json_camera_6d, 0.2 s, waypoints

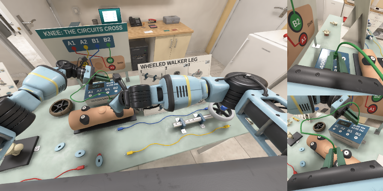R -150 22 489, -67 9 74, 51 -66 55, 12. L -226 -101 635, 84 15 51, 24 75 -62, 12. Base. Head -5 50. Camera 558, 0 -64 -77
{"right": {"position": [-0.150, 0.022, 0.489], "rotation": [-0.536, -0.745, -0.397, 0.512, -0.661, 0.548], "gripper": 0.012}, "left": {"position": [-0.226, -0.101, 0.635], "rotation": [0.478, -0.646, -0.595, 0.243, 0.748, -0.618], "gripper": 0.012}, "base": [0.000, 0.000, 0.000], "head": [-0.085, 0.871]}

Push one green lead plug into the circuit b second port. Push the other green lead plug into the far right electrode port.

{"right": {"position": [-0.150, 0.024, 0.492], "rotation": [-0.538, -0.742, -0.400, 0.513, -0.664, 0.544], "gripper": 0.000}, "left": {"position": [-0.226, -0.100, 0.637], "rotation": [0.481, -0.646, -0.593, 0.244, 0.748, -0.617], "gripper": 0.000}, "base": [0.000, 0.000, 0.000], "head": [-0.082, 0.870]}
